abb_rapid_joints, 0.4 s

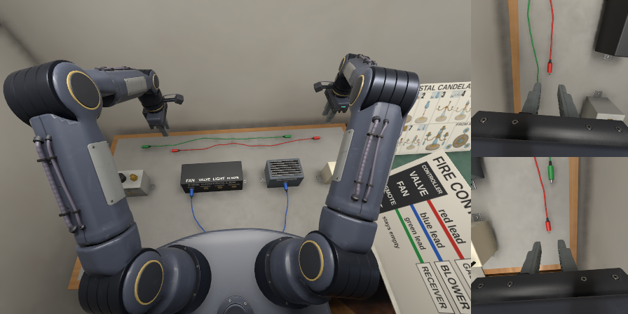R joints 8 54 -25 55 2 66 67, 598 -417 951, 0 0 -100, 100 0 0, 27. L joints -6 47 -13 77 -13 56 95, 569 230 952, 0 0 -100, -100 0 0, 27. Torso joints 574. Base. Head -4 58. Camera 44 -5 1573, 52 -4 -85, -7 -100 0
T_ROB_R: MoveAbsJ [8.1,53.5,-24.9,54.7,1.6,66.4,67.2], vmax, fine, tool0;
T_ROB_R: g_MoveTo 26.6;
T_ROB_L: MoveAbsJ [-6.3,47.2,-12.5,77.1,-12.8,56.1,94.7], vmax, fine, tool0;
T_ROB_L: g_MoveTo 26.6;
Set_torso [573.9];
Set_base [0.0,0.0,0.0];
Set_head [-3.9,58.1];

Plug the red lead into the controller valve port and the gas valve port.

T_ROB_R: MoveAbsJ [9.6,56.6,-24.3,55.7,2.0,62.1,66.2], vmax, fine, tool0;
T_ROB_L: MoveAbsJ [-5.1,51.1,-12.9,77.7,-12.5,51.4,95.2], vmax, fine, tool0;
Set_base [0.1,0.0,0.0];
Set_head [-3.8,58.0];
